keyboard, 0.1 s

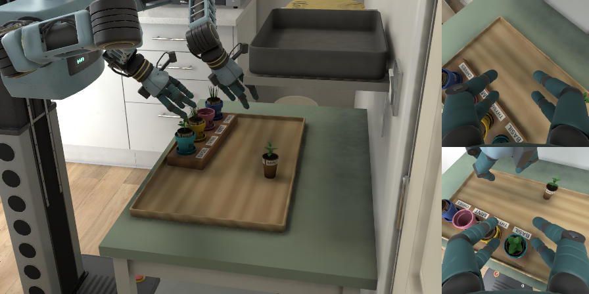R -106 535 1339, 72 69 10, 15 0 -99, 50, tips 19 -33 131, 19 33 131, -19 33 131, -19 -33 131. L 50 536 1390, 47 83 29, 52 1 -86, 51, tips 18 33 131, 19 -34 131, -19 -34 131, -19 34 131. Base. Camera 712, -1 45 90, 100 2 0

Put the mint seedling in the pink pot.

R> a2 r1 s10 k1 q3 j2 L> d11 f4 s20 i1 e3 l1
